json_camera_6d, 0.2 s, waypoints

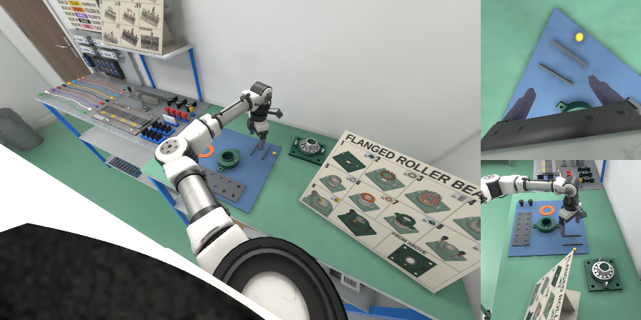R 74 -95 743, 0 64 77, 31 73 -61, 103. Base. Head 26 50. Camera 1439, 0 -64 -77
{"arm": {"position": [0.074, -0.095, 0.743], "rotation": [0.949, -0.244, 0.199, 0.315, 0.727, -0.610], "gripper": 0.103}, "base": [0.000, 0.000, 0.000], "head": [0.451, 0.871]}

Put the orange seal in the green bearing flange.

{"arm": {"position": [0.017, -0.091, 0.747], "rotation": [0.949, -0.242, 0.202, 0.315, 0.726, -0.611], "gripper": 0.103}, "base": [0.000, 0.000, 0.000], "head": [0.449, 0.871]}
